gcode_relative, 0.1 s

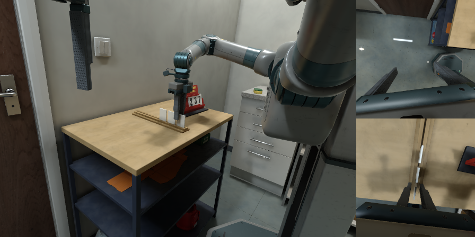R 492 -68 65, 0 0 -100, -26 -96 0, 29. L 445 586 305, 0 0 -100, 0 -100 0, 128. Base. Camera 173 766 369, 34 -88 -33, -92 -38 7

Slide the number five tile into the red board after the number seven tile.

T1 G91 G1 X0.0 Y0.0 Z0.0 A0.0 B0.0 C0.0 S1.9
